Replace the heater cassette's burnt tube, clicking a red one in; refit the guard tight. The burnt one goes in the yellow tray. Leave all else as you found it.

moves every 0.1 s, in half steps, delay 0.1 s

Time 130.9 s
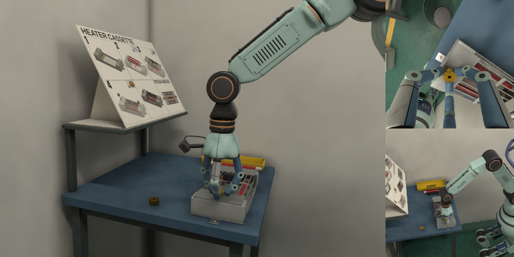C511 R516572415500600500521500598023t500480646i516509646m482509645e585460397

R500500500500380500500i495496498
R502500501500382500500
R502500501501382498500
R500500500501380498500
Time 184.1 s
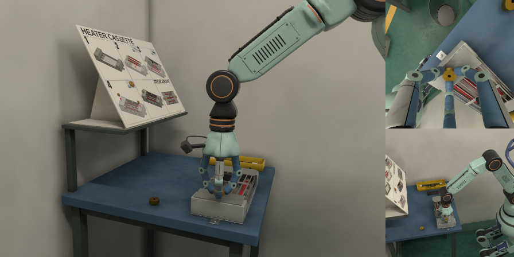C511 R516571415500600500526500597022t500480646i516509646m483509646e585460397

R500502500500622500500
R500502500500622500500
R500502500500622500500
R500502500500616500500
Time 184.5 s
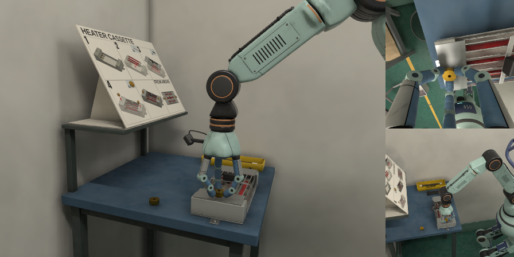C511 R516571415500600500592500540022t500480646i516509646m483509646e585459397

R499502502500572500500
R499502502500526500500
hold
hold
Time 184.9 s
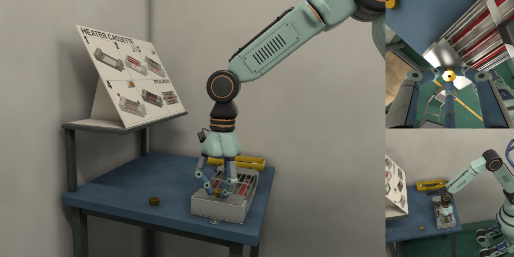C511 R516572415500600499600500498022t500480646i516509646m483509646e585459398

R500502500500498500500t500502499i497498499m503498499
R500502500500486500500t500501500i499500500m501500500
R499502502500446500500t500498500i502501500m498501500
R499502502500406500500t500496500i504502500m496502500
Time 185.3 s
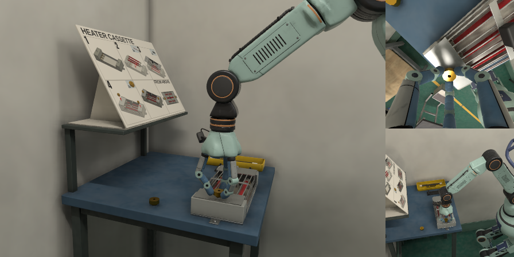C511 R516571415500600499600500507024t500479647i516510647m482509647e585459397

R500502500500386500500t500494500i507503500m495504500
R498500499500382500500i506503500
R498500499500382500500t500498500m498503500
R500502500500382500500
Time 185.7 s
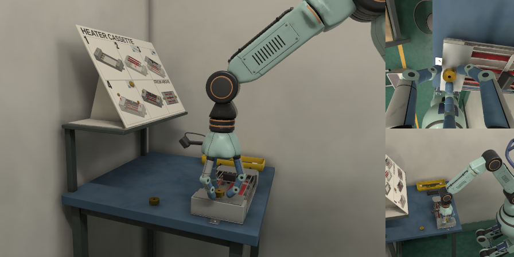C511 R515572415500600500561500579036t500474647i522513647m477512647e585460398

R500502500500380500500
R500500500500380500500
R500500500499384502500
R500500500499382502500
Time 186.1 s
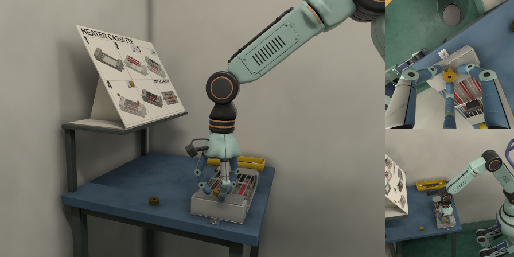C511 R516572415500600500476500597037t500474647i523513647m477513647e585460397

R499500502500382500500
R499500502501382498500
R500500500500382500500
R500500500498382499500
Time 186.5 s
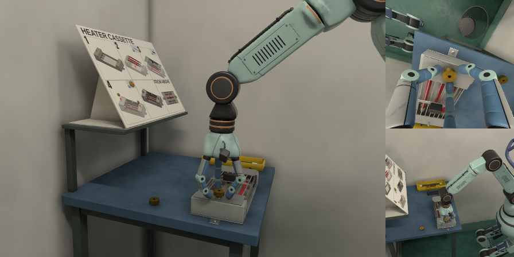C511 R515572415500600500410500543037t500474647i523513647m477513647e585460397

R500500500500382500500
R500500500500382500500
R500500500500380500500
R500500500500380500500
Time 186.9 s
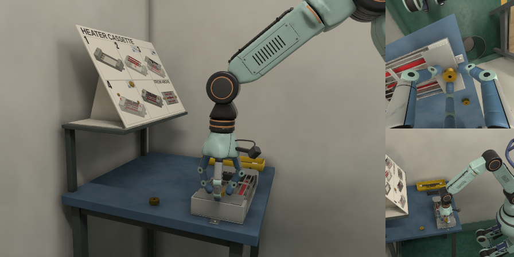C511 R516572415500600500410500457037t500474647i523513647m477513647e585460398

R500500500500382500500
R500500500500382500500
R500500500500384500500
R500500500500382500500
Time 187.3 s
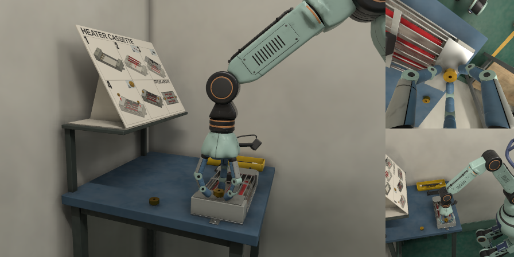C511 R515572415500600500476500403037t500474647i523513647m477513647e585460398

R500500500500382500500
R500500500500382500500t500505500i496498500m504497500
R500500500500382500500
R500500500500388500500t500505500i496498500m504497500
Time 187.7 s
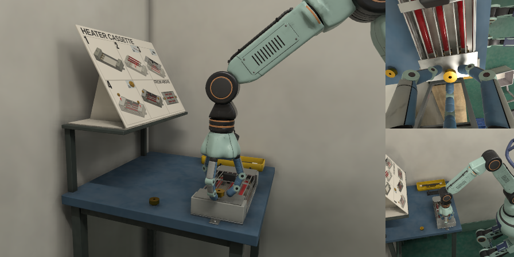C511 R515572415500600500560500420033t500476647i522513647m479512647e585460398

R500500500500428500500t500504500i496497500m504498500
R500500500500478500500t500502499i497498499m504498499
R500500500500540500500t500505498i493496497m508496497
R500500500500592500500t500508496i489494494m512494494
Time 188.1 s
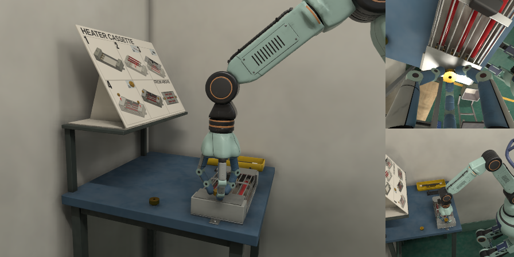C511 R515572415500600500585500448025t500480646i518510647m482510647e585460398

R502500501500616500500t500506498i491495496m509494495
R502500501502620501500t500506497i491496495m509493494
R500500500502620501500t500507497i489495495m510492494
R500498500500618500500t500508497m511492494
